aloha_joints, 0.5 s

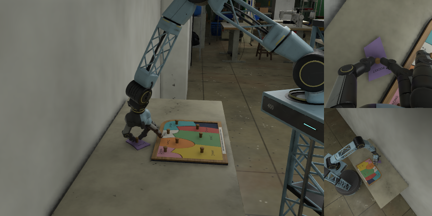R joints 39 53 10 104 111 -32 23, 592 -451 36, -6 -41 -91, -99 -9 11, 11, tips 0 -20 175, 30 109 170, 0 15 177, -30 107 170. Torso joints 580. Camera 941 917 681, -31 -89 -34, -95 32 1
[0.684, 0.919, 0.170, 1.817, 1.933, -0.557, 0.397, 0.07, 0.000, -0.020, 0.175, 0.030, 0.109, 0.170, 0.000, 0.015, 0.177, -0.030, 0.107, 0.170, 0.580]

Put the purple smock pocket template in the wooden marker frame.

[0.705, 0.871, 0.177, 1.858, 1.927, -0.548, 0.365, 0.00, 0.000, -0.006, 0.170, 0.030, 0.100, 0.174, 0.000, -0.004, 0.168, -0.030, 0.096, 0.176, 0.581]
